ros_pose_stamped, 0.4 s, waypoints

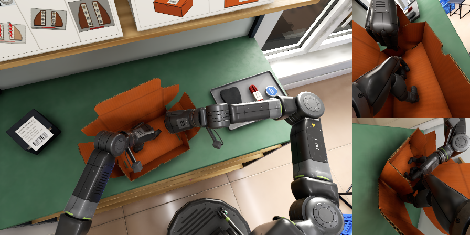R 548 -122 901, 58 -12 -80, 21 98 0, 0, tips 14 42 124, 16 54 125, 6 44 64, -10 43 56, -22 42 51. L 545 -5 850, 1 0 -100, -5 100 0, 30, tips 16 -15 107, 16 -78 108, 6 -44 74, -10 -40 66, -22 -40 59. Base. Camera 308 65 1652, 29 -26 -92, -61 -79 3
right_pose: {position: {x: 0.5480, y: -0.1225, z: 0.9012}, orientation: {x: 0.101, y: 0.944, z: -0.032, w: 0.312}}
right_gripper: {position: 0.0000}
right_thumb: {thumb_x: 0.0143, thumb_y: 0.0423, thumb_z: 0.1241}
right_index: {index_x: 0.0164, index_y: 0.0535, index_z: 0.1250}
right_middle: {middle_x: 0.0065, middle_y: 0.0445, middle_z: 0.0636}
right_ring: {ring_x: -0.0101, ring_y: 0.0431, ring_z: 0.0560}
right_little: {little_x: -0.0222, little_y: 0.0420, little_z: 0.0514}
left_pose: {position: {x: 0.5451, y: -0.0053, z: 0.8497}, orientation: {x: -0.026, y: 1.000, z: 0.002, w: 0.004}}
left_gripper: {position: 0.0304}
left_thumb: {thumb_x: 0.0162, thumb_y: -0.0152, thumb_z: 0.1072}
left_index: {index_x: 0.0159, index_y: -0.0775, index_z: 0.1077}
left_middle: {middle_x: 0.0061, middle_y: -0.0436, middle_z: 0.0741}
left_ring: {ring_x: -0.0100, ring_y: -0.0400, ring_z: 0.0658}
left_little: {little_x: -0.0216, little_y: -0.0396, little_z: 0.0591}
base: {forward: 0.0000, left: 0.0000, turn_left: 0.000}

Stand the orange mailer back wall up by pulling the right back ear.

right_pose: {position: {x: 0.5480, y: -0.1225, z: 0.8852}, orientation: {x: 0.098, y: 0.947, z: -0.031, w: 0.306}}
right_thumb: {thumb_x: 0.0225, thumb_y: 0.0768, thumb_z: 0.1053}
right_index: {index_x: 0.0236, index_y: 0.0211, index_z: 0.1062}
right_middle: {middle_x: 0.0064, middle_y: 0.0446, middle_z: 0.0632}
right_ring: {ring_x: -0.0102, ring_y: 0.0433, ring_z: 0.0558}
right_little: {little_x: -0.0220, little_y: 0.0420, little_z: 0.0517}
left_pose: {position: {x: 0.5444, y: 0.0004, z: 0.8337}, orientation: {x: -0.024, y: 1.000, z: 0.001, w: -0.002}}
left_gripper: {position: 0.0361}
left_thumb: {thumb_x: 0.0156, thumb_y: -0.0079, thumb_z: 0.1060}
left_index: {index_x: 0.0150, index_y: -0.0793, index_z: 0.1084}
left_middle: {middle_x: 0.0060, middle_y: -0.0435, middle_z: 0.0735}
left_ring: {ring_x: -0.0097, ring_y: -0.0403, ring_z: 0.0654}
left_little: {little_x: -0.0209, little_y: -0.0395, little_z: 0.0594}
